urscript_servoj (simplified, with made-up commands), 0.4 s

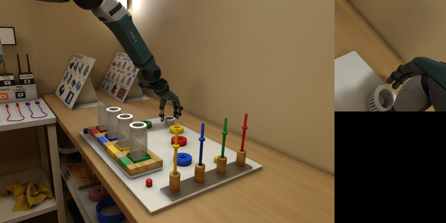R joints -7 82 62 0 0, 749 106 55, 0 0 -100, 99 13 0, 62, tips 15 8 125, 21 85 126, 4 85 126. Torso joints 829. Base. Camera 137 -797 418, 53 80 -30, 84 -55 2
servoj([-0.1300, 1.4250, 1.0743, -0.0036, 0.0034])
rq_move(91)
set_thumb([0.015, 0.008, 0.125])
set_index([0.021, 0.085, 0.126])
set_middle([0.004, 0.085, 0.126])
set_torso([0.829])
set_base([0.000, 0.000, 0.0000])

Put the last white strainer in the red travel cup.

rq_move(126)
set_thumb([0.015, 0.013, 0.125])
set_index([0.021, 0.078, 0.126])
set_middle([0.004, 0.075, 0.126])
